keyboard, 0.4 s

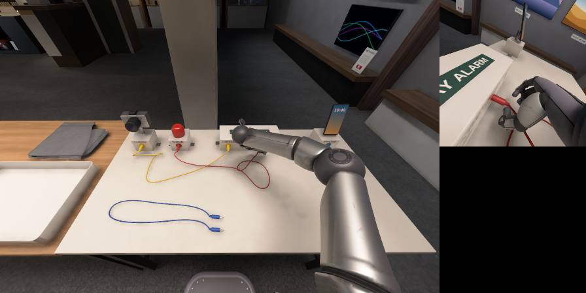R 183 520 484, 5 91 42, 99 0 -11, 16, tips 14 20 91, 14 59 91, 5 37 62, -8 34 56. Base. Head 0 46. Camera 570, 0 72 69, 100 0 0

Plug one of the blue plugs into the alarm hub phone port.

> a38 r11 s51 i2 e16 l1 x1 middle 0 0 1
